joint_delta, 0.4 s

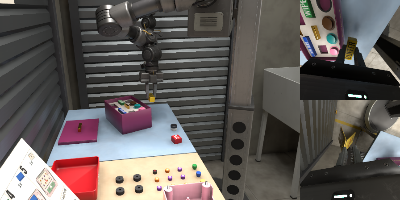R joints 94 40 -113 114 -70 -5 -75, 461 -281 257, 0 0 -100, -84 54 0, 19. L joints 76 14 -122 125 -70 -33 -39, 314 148 138, 4 2 -100, -85 -53 -5, 24. Torso joints 927. Base. Camera -83 1327 553, 30 -89 -33, -95 -32 -2

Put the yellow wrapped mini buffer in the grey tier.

L541569540375534574391497 B500500500
